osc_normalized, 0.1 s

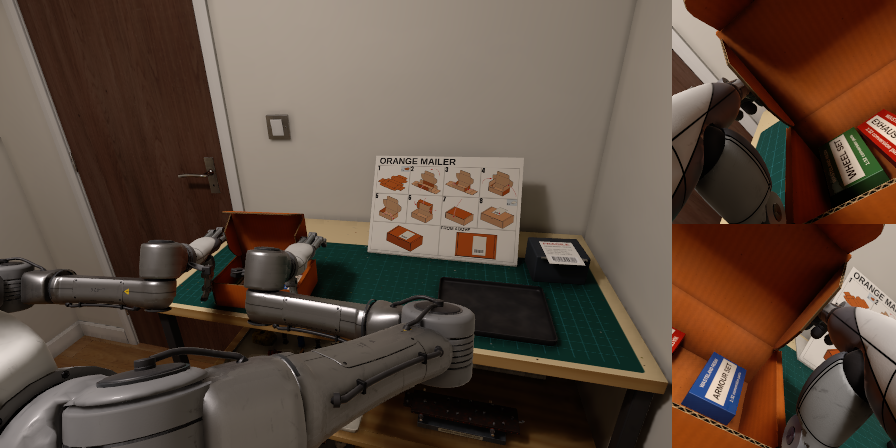R 693 -98 918, 42 -1 -91, 90 -4 42, 104, tips 6 -39 115, 25 142 111, 7 142 112, -11 143 109. L 685 130 919, 42 4 -90, -90 -10 -43, 104, tips 6 39 115, 24 -142 111, 7 -143 112, -11 -143 108. Base. Camera -43 -444 1419, 86 30 -41, 29 -95 -7

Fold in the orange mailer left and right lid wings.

[0.002, -0.037, 0.000, 0.000, 0.000, 0.000, -1.00, 0.001, 0.023, 0.017, -0.004, -0.015, 0.015, 0.000, -0.016, 0.016, 0.000, -0.019, 0.016, -0.001, 0.039, 0.000, 0.000, 0.000, 0.000, -1.00, 0.000, -0.017, 0.002, -0.001, 0.015, 0.015, 0.000, 0.019, 0.016, 0.000, 0.018, 0.018, 0.000, 0.000, 0.000]
